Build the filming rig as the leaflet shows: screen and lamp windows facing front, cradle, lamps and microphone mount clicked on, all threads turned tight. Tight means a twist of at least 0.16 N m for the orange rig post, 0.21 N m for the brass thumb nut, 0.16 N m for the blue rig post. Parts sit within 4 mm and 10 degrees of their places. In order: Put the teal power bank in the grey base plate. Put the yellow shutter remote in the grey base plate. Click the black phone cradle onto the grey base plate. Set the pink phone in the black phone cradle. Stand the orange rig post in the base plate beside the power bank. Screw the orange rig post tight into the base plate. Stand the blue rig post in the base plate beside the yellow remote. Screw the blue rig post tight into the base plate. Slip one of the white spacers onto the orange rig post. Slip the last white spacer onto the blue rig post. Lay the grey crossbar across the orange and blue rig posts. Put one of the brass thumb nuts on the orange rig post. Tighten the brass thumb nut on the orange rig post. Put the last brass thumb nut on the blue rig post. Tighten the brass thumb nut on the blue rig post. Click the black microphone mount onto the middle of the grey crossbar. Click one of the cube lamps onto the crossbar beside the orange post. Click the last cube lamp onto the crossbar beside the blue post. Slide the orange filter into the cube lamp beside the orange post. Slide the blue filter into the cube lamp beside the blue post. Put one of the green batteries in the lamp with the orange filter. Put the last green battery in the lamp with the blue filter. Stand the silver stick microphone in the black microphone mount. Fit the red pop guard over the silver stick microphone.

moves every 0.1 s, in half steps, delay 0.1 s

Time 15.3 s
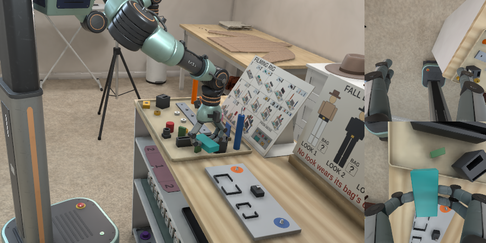C524 R534641518500600501585500552036t500474630i512527630m488527630e475539486 L468605709500600500562500421126t500575645i512426647m488426647e407573665

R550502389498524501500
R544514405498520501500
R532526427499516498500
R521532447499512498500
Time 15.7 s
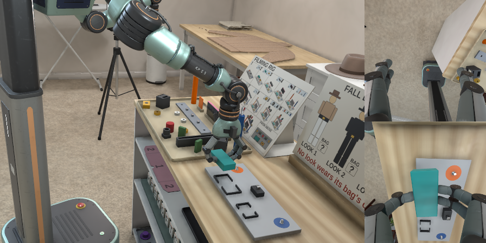C524 R545643496500600500593500537029t500478628i512524629m488524629e476546491 L467605709500600500562500421126t500575645i512426647m488426647e406573665

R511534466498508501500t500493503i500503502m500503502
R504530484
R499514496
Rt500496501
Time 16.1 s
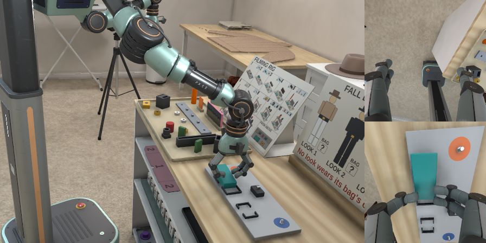C524 R548650489499600500595500533031t500475629i512523630m488524630e478554497 L468605709500600500562500421126t500575645i512426647m488426647e406573665

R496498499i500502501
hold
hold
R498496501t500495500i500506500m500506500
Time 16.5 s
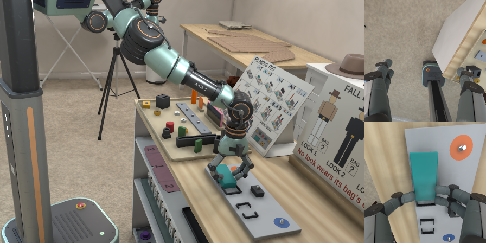C524 R548650489500600500594500533034t500474629i512525630m488524630e478554497 L467605709500600500562500421126t500575645i512426647m488426647e406573665

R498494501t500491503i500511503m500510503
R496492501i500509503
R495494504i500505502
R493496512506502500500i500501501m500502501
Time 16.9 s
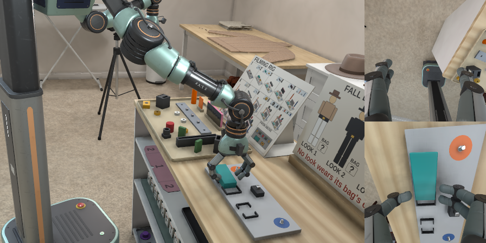C524 R548649489500600500595501533051t500465632i512534633m488534633e478553497 L468605709500600500562500421126t500575645i512426647m488426647e407573665

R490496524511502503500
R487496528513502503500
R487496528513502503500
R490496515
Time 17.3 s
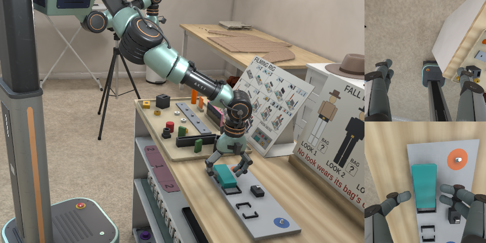C524 R546649495497600509595500531052t500465632i512534633m488534633e477553496 L468605709500600500562500421126t500575645i512426647m488426647e407573665

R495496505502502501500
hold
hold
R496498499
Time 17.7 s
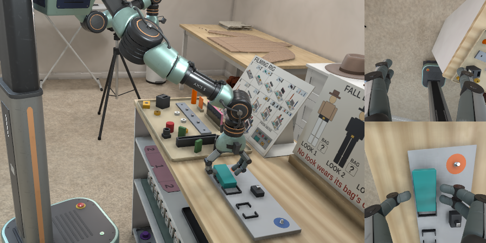C524 R546649495497599510595500530052t500465632i512534633m488534633e477553496 L468605709500600500562500421126t500575645i512426647m488426647e407573665

hold
R493496506504500499500
R490492517509502502500
R489492526511502503500
R488496532513502503500
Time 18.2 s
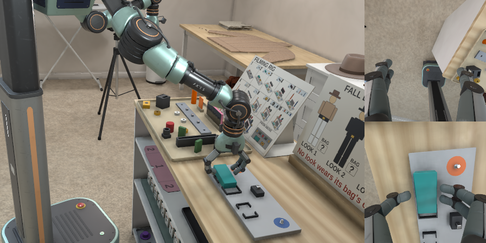C524 R545649498496599514596500529052t500465632i512534633m488534633e477552495 L467605709500600500562500421126t500575645i512426647m488426647e407573665

R489504526511502503500t500506497i500495497m500495497
R491514513
R495514504i500495498
R496506501t500501499i500497499m500496499
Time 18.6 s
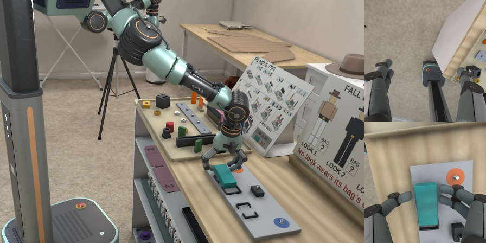C524 R543651502495598520596499528044t500470630i512530631m488530631e477555497 L467605709500600500562500421126t500575645i512426647m488426647e406573665

Ri500495500m500499500
Rt500504500i500499500
Rt500510498i500496499m500496499
Rt500516495i500492497m500491497
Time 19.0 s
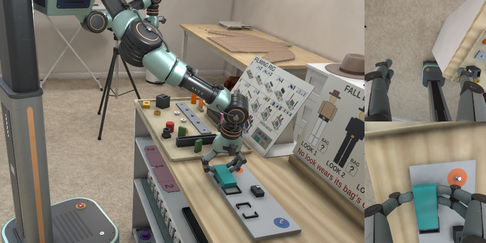C524 R543652502495598520596500528040t500471629i512528631m488529631e477555498 L468605709500600500562500421126t500575645i512426647m488426647e407573665

Rt500519491i500486493m500486494
Rt500517492i500486494
Rt500516492
R496496501i500487496m500487496
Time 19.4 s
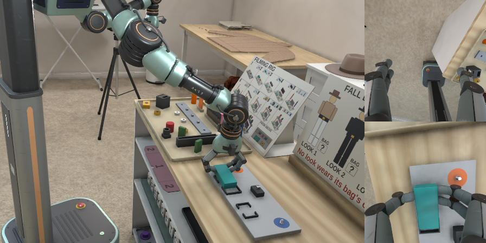C524 R543652502495598520596500528036t500474630i512527630m488528630e477555498 L468605709500600500562500421126t500575645i512426647m488426647e407573665

Rt500515492i500488495m500488496
Rt500514493i500488496
Ri500489496m500489496
hold
R496494501t500513493m500489497
R496488501
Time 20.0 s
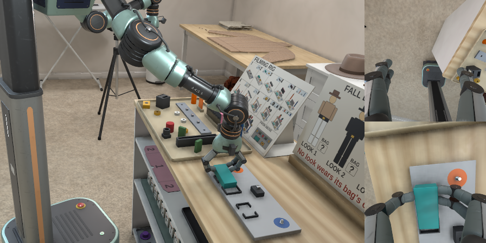C524 R543651502495598520596500528036t500474630i512527630m488528630e477555497 L468605709500600500562500421126t500575645i512426647m488426647e407573665

R496486501m500490497
R494496502499500498500
R492508502
R494508502t500513494i500490497
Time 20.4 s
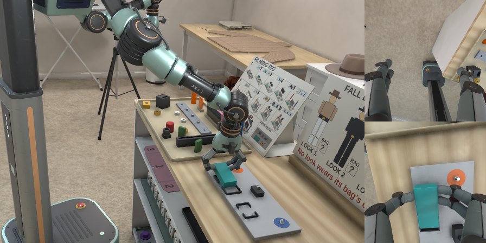C524 R543651502495598520596499529036t500474630i512527630m488529630e476554496 L467605709500600500562500421126t500575645i512426647m488426647e407573665

hold
hold
hold
hold
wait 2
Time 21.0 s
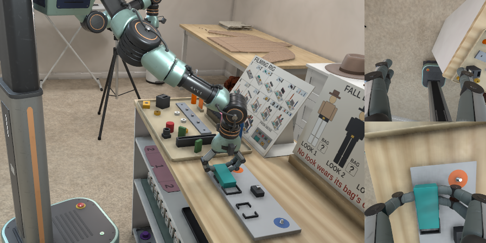C524 R543652502495598520596499529036t500475629i512528630m488529630e476555497 L467605709500600500562500421126t500575645i512426647m488426647e407573665

R498488499
R498480494498500499500
R502484485493500498500
R506494476488500495500
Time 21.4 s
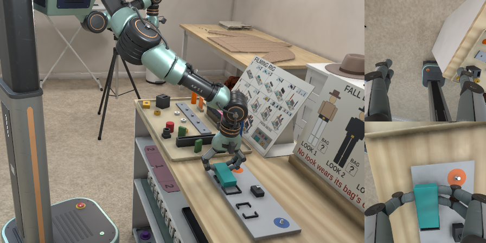C524 R543650501496598517596499529036t500475630i512528630m488529630e476553495 L468605709500600500562500421126t500575645i512426647m488426647e407573665

R508500475486500495500
R504500478487500497500
R503500489
R499498496
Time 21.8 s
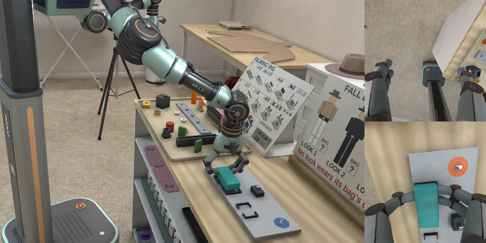C524 R545650496498600510596500529036t500475630i512528630m488529630e476553496 L468605709500600500562500421126t500575645i512426647m488426647e406573665

hold
R496494499498500499500
hold
hold
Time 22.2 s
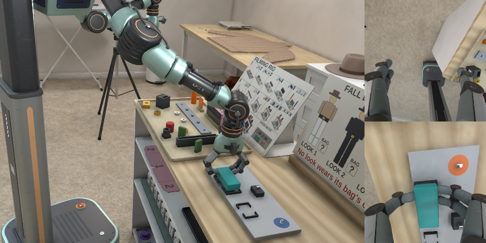C524 R545650496498600509596499529036t500475630i512528630m488529630e476553495 L468605709500600500562500421126t500575645i512426647m488426647e406573665

hold
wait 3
R498498501498500501500
R500500500496500501500
hold
